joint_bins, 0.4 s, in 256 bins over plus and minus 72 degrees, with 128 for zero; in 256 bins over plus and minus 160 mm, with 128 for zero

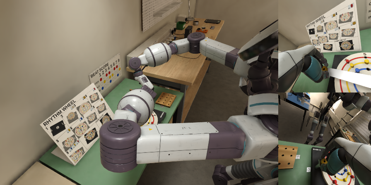R joints 117 38 -102 85 127 -90 -108, 680 -154 137, 0 -2 -100, -88 48 -1, 17, tips 21 40 153, 34 78 155, 9 76 154. L joints 126 39 -113 119 56 -91 122, 679 142 137, 0 1 -100, -79 -61 -1, 16, tips 22 -40 153, 34 -76 154, 9 -79 155. Torso joints 445. Base. Camera 246 748 923, 39 -70 -60, -89 -46 -4

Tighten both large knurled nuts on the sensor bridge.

131 146 125 147 123 173 189 4 128 124 130 128 130 128 128 129 128 134 145 121 132 119 179 60 4 127 135 130 128 124 129 128 124 129 128 128 128 128
